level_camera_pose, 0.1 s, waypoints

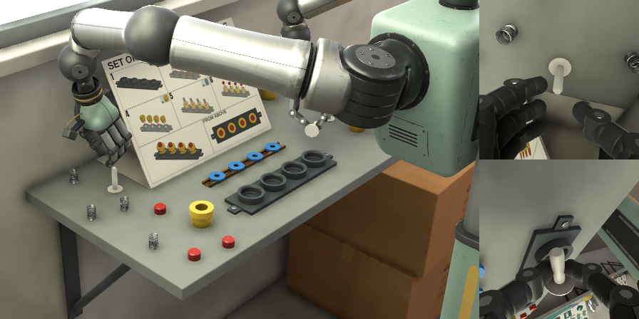R 206 870 1730, 19 71 -68, 88 -43 -20, 7, tips 0 -14 145, 23 80 144, 0 11 146, -23 82 143. L -259 839 1507, 17 96 20, -84 4 54, 24, tips 0 22 145, 23 -20 147, 0 -20 147, -23 -20 147. Base. Camera 942, 1 49 87, 100 -3 0
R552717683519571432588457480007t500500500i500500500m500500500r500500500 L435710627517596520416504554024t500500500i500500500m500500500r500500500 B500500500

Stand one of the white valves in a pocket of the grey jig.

R551717681520571432584452475000t500510496i500499500m500484493r500496502 L435710627517597519416504555024t500500499 B500499500
